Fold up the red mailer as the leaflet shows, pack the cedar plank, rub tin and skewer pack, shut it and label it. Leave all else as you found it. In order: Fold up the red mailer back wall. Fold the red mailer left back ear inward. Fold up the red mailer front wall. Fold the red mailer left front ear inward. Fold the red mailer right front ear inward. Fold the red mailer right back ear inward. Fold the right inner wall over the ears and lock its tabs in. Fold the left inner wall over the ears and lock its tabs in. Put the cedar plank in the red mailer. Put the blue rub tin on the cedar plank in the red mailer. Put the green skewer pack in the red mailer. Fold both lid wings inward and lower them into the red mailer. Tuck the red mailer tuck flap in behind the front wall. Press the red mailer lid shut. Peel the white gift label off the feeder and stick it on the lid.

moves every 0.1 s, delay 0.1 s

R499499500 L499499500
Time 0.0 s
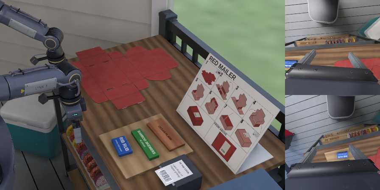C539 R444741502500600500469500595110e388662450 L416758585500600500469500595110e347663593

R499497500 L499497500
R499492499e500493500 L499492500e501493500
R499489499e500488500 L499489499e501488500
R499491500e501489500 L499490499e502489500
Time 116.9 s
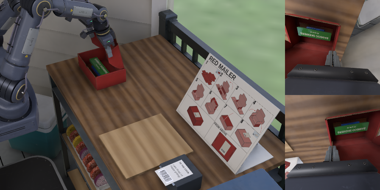C539 R463757642523597512460498591002e402662585 L438758686523597512444503583002e375675624

R489513494509499485500 L489511493508500485500
R490514494508499486500 L491512494508500485500e476484498
R490515495508500486500 L491513495507501485500e477480510
R490516496508500486500 L492514495507501485500e476474532
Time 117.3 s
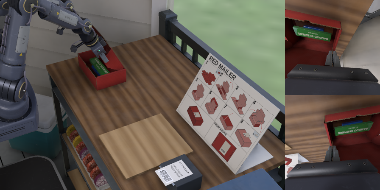C539 R459763639544586524458495591002e391659585 L434763684544586524445505583002e365669621

R491515497507500487500 L490517497507500489500e477470563
R493511498505500491500 L489517498505500494500e481477581
R496508499504499494500 L494509499503500494500e486489575
R497508499503499494500 L496507500503500494500e495500555
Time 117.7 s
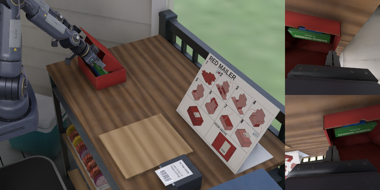C539 R456768639557576532457494590002e379662598 L431768683557576532446505584002e355659653

R497508498503500493500 L499506499504500493500e503505539
R497509498504500493500 L499506499504500493500e508507528
R498509499504500493500 L499506499503500492500e511508518
R498509499504500493500 L498507498504500493500e514509513
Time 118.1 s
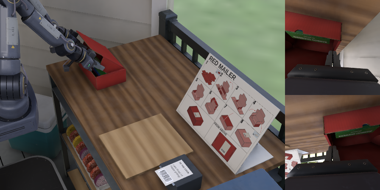C539 R455771638565567536457493590002e371669610 L430771683565567536447506584002e358662665

R498508498504500493500 L498507497503500493500
hold
R499502499 L499501498500500499500
hold
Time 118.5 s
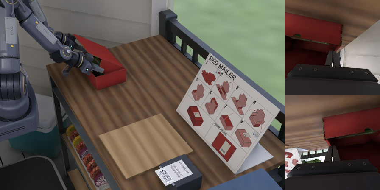C539 R455773638569562538456493590002e367674617 L430773682569562538447507584002e362664668

hold
L500499499500501500500
hold
R499501499500500500518
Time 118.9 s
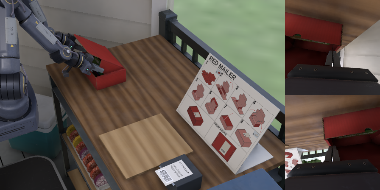C539 R455773638569562538456493590002e367674617 L430773682569561538447507585002e362664668

hold
hold
hold
hold
hold
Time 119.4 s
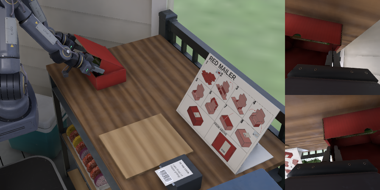C539 R455773638569562538456493590020e367675617 L430773682569562538447507585002e362664668

R500499500
hold
R492492495499499499500
R479480487497497498500
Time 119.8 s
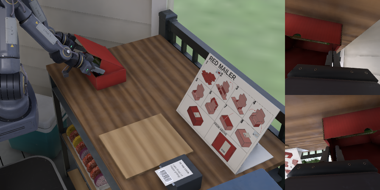C539 R454772637569562538456494590020e365674616 L430773682569562538447507585002e362664668

R475476481497497498504
R483481480
R499488475499499500514e502486480
R515491465499499500500e526483477
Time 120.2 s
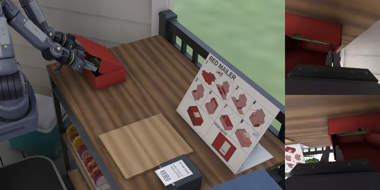C539 R447764629568562539453497588028e359666605 L430773682569562538447507585002e362664668

R521492464496496501500e539479468
R517492477493491502500
R512491489491488502500
R510491493490487502500
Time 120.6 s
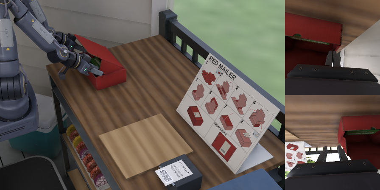C539 R455761619562567541443503582034e374657588 L430773682569562538447507585002e362664669

R508492494491488502500
R506493497492489502500
R504494500493491502500
R504495500494492502500
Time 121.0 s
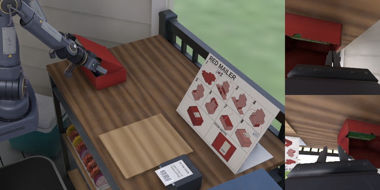C539 R458758617553574541430511571034e384654567 L430773682569562538447507585002e362664669

R503495500494492501497
R503494499495493501500
R503494500495492501500
R503493501493490502496
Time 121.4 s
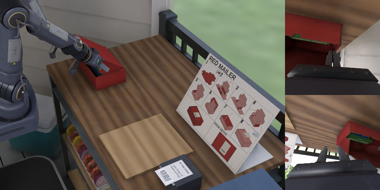C539 R460756617548578541423515561034e394656551 L430773682569562538447507585002e362664669

R503493503491488503500
R503492503490487503500
R504492503490485503494
R505489504487481503500
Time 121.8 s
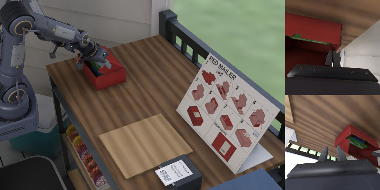C539 R462753618536586537412519543024e399658547 L430773682569562538447507585002e362664668

R506486505483476503495
R504484509481473503500
R500484514481473503494
R490484525484475500500
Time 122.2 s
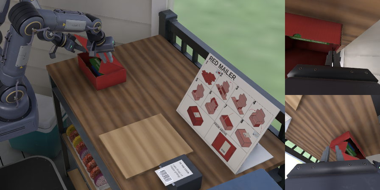C539 R464747622520595524402520502013e406661552 L430773682569562538447507585002e362664668

R479485534488478497496
R472487540491482495500
R469488543494484494500
R468490542495486495500
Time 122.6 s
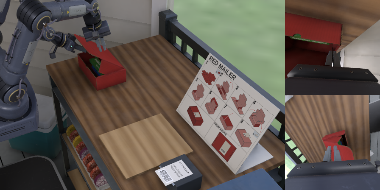C539 R454741639520597515407524471008e408661562 L430773682569562538447507585002e362664668

R467492540496486495492
R465504531497488495500
R466515517497492497500
R476514506498496498500
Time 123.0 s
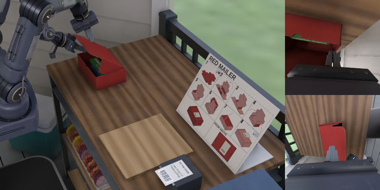C539 R440742652524596513415527455000e407662572 L430773682569562538447507585002e362664668

R490506502500498499500
hold
R500499499
hold
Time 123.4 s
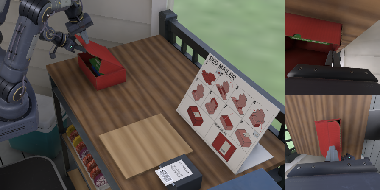C539 R438744652524596513416528453000e407661572 L430773682569562538447507585002e362664668

hold
R499499499
hold
R499499499
hold
hold
L499499499500500499518
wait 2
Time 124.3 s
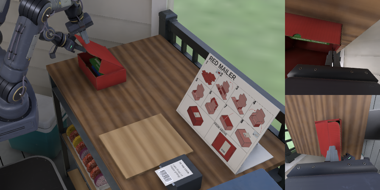C539 R438744652524596513416528453000e407661572 L430773682569562538447507585002e362664668

hold
hold
hold
R499500499 L493493497501501500500e491497504
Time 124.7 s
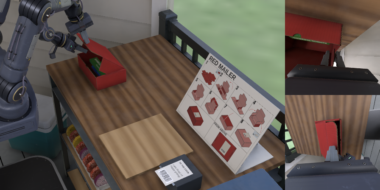C539 R438744652524596514416528453000e407661572 L430773682569561538447508585020e362664669

R497502497 L479481492503503502500e470488505
R496504497500501500500 L471475491503503502504
L474480495502502501500
L479488509501501501516
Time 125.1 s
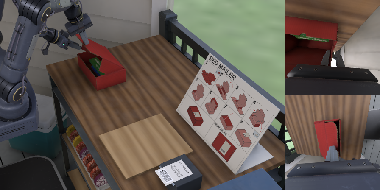C539 R437745651524596513416528454000e406661572 L421765679570561537451503587024e348659670

R500500499 L478492529501501501500
L481495539501506505512
L490499536503516512500
R497502498 L500500525505522517508e479500508
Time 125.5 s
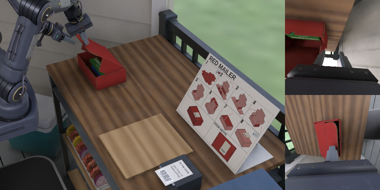C539 R437745651524596513416528454000e406661572 L414763693568567531461497592048e333658677

R493509496 L504502515505521517500
R490514494 L507502508503519514500
R488518493 L509502505503520515508
R487522492 L511502506505523517500e542498463
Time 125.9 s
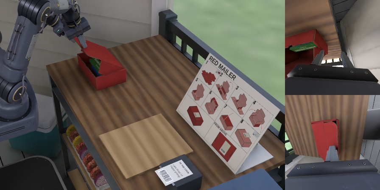C539 R434750650524596513416528454000e406661572 L417765699558580516492486599064e337657672

R487525492 L512502506506526519507e548503464
R488527492 L512504505505527519500e550510471
R489528493 L513505501504528518506e548515478
R491527494 L515506497503528516500e545518484
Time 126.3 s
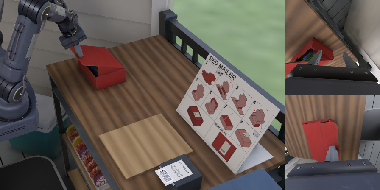C539 R429762647524596513416528454000e406662575 L423766701538592503536482592077e357660659

R493528495 L517507492501529515504e544521487
R494529496 L520508486499531513500e541523492
R496523497 L522510481498532511504e538525495
R498510499 L522510479497531510500e534525496
